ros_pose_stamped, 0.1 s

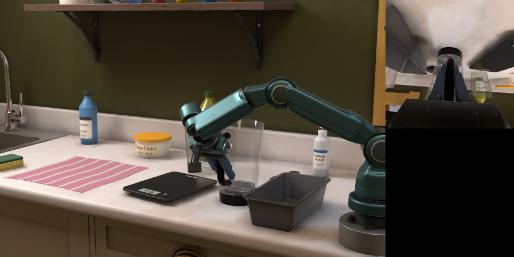R 374 -45 996, 0 -69 -73, 100 0 0, 18. Camera -284 1220 1391, 50 -84 -19, -86 -51 -1
pose: {position: {x: 0.3743, y: -0.0448, z: 0.9965}, orientation: {x: 0.656, y: 0.657, z: -0.263, w: 0.260}}
gripper: {position: 0.0176}

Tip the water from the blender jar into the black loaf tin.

pose: {position: {x: 0.3747, y: -0.0458, z: 1.0185}, orientation: {x: 0.656, y: 0.656, z: -0.266, w: 0.263}}
gripper: {position: 0.0000}
